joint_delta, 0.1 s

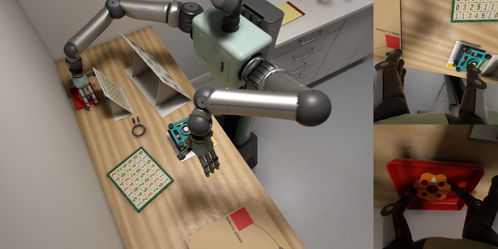R joints 100 52 -123 66 -61 14 18, 628 -493 22, 15 1 -99, 0 100 1, 71, tips 0 -49 145, 23 103 128, 0 39 146, -23 104 128. L joints 151 47 -132 120 -78 36 -118, 440 281 277, 0 0 -100, 0 -100 0, 126, tips 0 76 145, 23 -74 147, 0 -74 147, -23 -74 147. Torso joints 697. Base. Camera 713 615 1222, -29 -43 -86, -79 61 -4

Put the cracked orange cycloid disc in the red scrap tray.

R500500500500500499500501t500499500i500500500m500501500r500500500 B500500500
